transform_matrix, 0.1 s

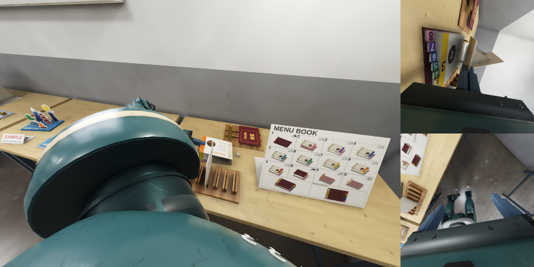R 375 -182 457, 0 0 -100, 0 -100 0, 110. L 367 523 73, 75 -63 -17, 14 -11 98, 2. Base. Head 59 40. Camera 73 73 602, 40 65 -64, 86 -52 0
right matrix: 1.000 0.000 0.000 0.375 0.000 -1.000 0.000 -0.182 0.000 0.000 -1.000 0.457; gripper: 0.110
left matrix: 0.642 0.137 0.754 0.367 0.767 -0.109 -0.633 0.523 -0.004 0.985 -0.175 0.073; gripper: 0.002
base: 0.000 0.000 0.000
head: 1.026 0.700

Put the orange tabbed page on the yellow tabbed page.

left matrix: 0.641 0.135 0.755 0.367 0.767 -0.108 -0.632 0.523 -0.004 0.985 -0.173 0.069; gripper: 0.000
head: 1.024 0.700
